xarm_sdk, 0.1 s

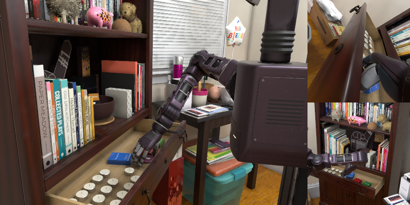R 388 -237 629, 22 -14 -97, 51 86 -1, 73, tips 12 -4 105, 18 79 107, 3 83 105, -10 83 102, -23 81 89. Camera 230 567 1062, 16 -96 -24, -99 -17 2
arm.set_servo_cartesian([388.1, -236.8, 629.2, -179.7, 14.9, 149.6])
arm.set_gripper_position(767)
arm.move_thumb(12.1, -4.4, 104.6)
arm.move_index(17.8, 79.0, 107.1)
arm.move_middle(3.3, 82.7, 105.4)
arm.move_ring(-10.2, 82.9, 102.3)
arm.move_little(-22.7, 81.4, 89.1)

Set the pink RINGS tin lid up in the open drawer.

arm.set_servo_cartesian([387.9, -235.6, 673.8, -179.6, 14.9, 149.6])
arm.set_gripper_position(762)
arm.move_thumb(12.8, -3.8, 104.5)
arm.move_index(17.8, 83.0, 105.1)
arm.move_middle(3.1, 82.5, 105.5)
arm.move_ring(-10.1, 82.5, 102.2)
arm.move_little(-22.9, 83.9, 88.3)
